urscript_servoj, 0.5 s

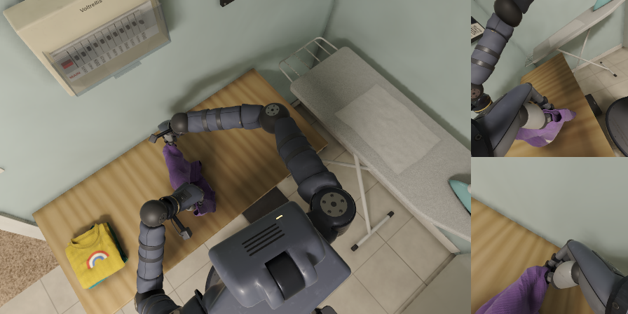R joints 79 20 -99 69 66 -52 62, 656 -54 131, -18 17 -97, 98 1 -18, 0, tips 15 37 125, 21 51 126, 3 46 124, -13 47 122, -28 49 110. L joints 24 14 -30 127 56 -99 -17, 362 7 221, -4 -8 -100, -18 98 -7, 0, tips 13 -42 124, 22 -49 125, 6 -52 126, -13 -47 122, -27 -49 109. Torso joints 801. Base. Camera 81 70 1266, 30 -24 -92, -62 -78 0
servoj([1.3803, 0.3498, -1.7197, 1.1995, 1.1513, -0.9094, 1.0903]) # right
rq_move(255) # right
set_thumb([0.015, 0.037, 0.125]) # right
set_index([0.021, 0.051, 0.126]) # right
set_middle([0.003, 0.046, 0.124]) # right
set_ring([-0.013, 0.047, 0.122]) # right
set_little([-0.028, 0.049, 0.110]) # right
servoj([0.4181, 0.2498, -0.5280, 2.2217, 0.9828, -1.7325, -0.2932]) # left
rq_move(255) # left
set_thumb([0.013, -0.042, 0.124]) # left
set_index([0.022, -0.049, 0.125]) # left
set_middle([0.006, -0.052, 0.126]) # left
set_ring([-0.013, -0.047, 0.122]) # left
set_little([-0.027, -0.049, 0.109]) # left
set_torso([0.801])
set_base([0.000, 0.000, 0.0000])

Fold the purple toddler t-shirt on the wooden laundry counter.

servoj([1.2593, 0.2279, -1.7110, 0.9408, 1.2463, -0.8617, 0.8546]) # right
set_thumb([0.019, 0.072, 0.107]) # right
set_index([0.019, 0.029, 0.116]) # right
set_middle([0.005, 0.039, 0.120]) # right
set_little([-0.028, 0.050, 0.110]) # right
servoj([0.3869, 0.2873, -0.5234, 2.1221, 1.0240, -1.6526, -0.3319]) # left
set_thumb([0.020, -0.076, 0.106]) # left
set_index([0.019, -0.029, 0.115]) # left
set_middle([0.005, -0.040, 0.120]) # left
set_base([0.000, 0.000, 0.0001])
